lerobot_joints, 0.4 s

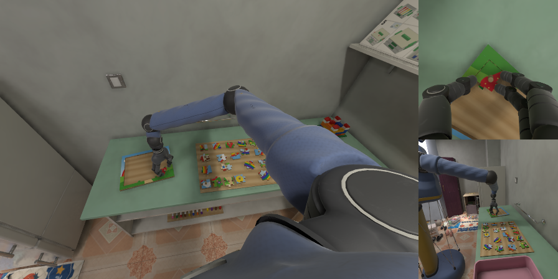R joints 74 26 -100 84 -71 -13 33, 783 -106 35, 0 0 -100, -41 91 -1, 42, tips 0 -35 176, 15 34 177, -15 25 177. Torso joints 822. Base. Head -31 45. Camera 128 -47 900, 60 -36 -71, -51 -86 0
{"j1.pos": 74.0, "j2.pos": 25.9, "j3.pos": -100.3, "j4.pos": 83.7, "j5.pos": -71.2, "j6.pos": -13.0, "j7.pos": 33.1, "grip.pos": 28, "thumb_x.pos": 0.0, "thumb_y.pos": -35.1, "thumb_z.pos": 176.2, "index_x.pos": 15.2, "index_y.pos": 33.9, "index_z.pos": 177.3, "middle_x.pos": -15.2, "middle_y.pos": 24.9, "middle_z.pos": 177.4, "t1.pos": 822.1, "forward.pos": 0.0, "left.pos": 0.0, "turn_left.pos": 0.0, "pan.pos": -30.8, "tilt.pos": 45.0}

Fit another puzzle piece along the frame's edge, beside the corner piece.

{"j1.pos": 77.0, "j2.pos": 29.5, "j3.pos": -101.2, "j4.pos": 90.8, "j5.pos": -72.5, "j6.pos": -12.4, "j7.pos": 29.2, "grip.pos": 19, "thumb_x.pos": 0.0, "thumb_y.pos": -30.2, "thumb_z.pos": 175.8, "index_x.pos": 15.2, "index_y.pos": 30.5, "index_z.pos": 177.6, "middle_x.pos": -15.2, "middle_y.pos": 25.8, "middle_z.pos": 177.8, "t1.pos": 822.8, "forward.pos": 0.0, "left.pos": 0.2, "turn_left.pos": 0.0, "pan.pos": -30.7, "tilt.pos": 45.1}
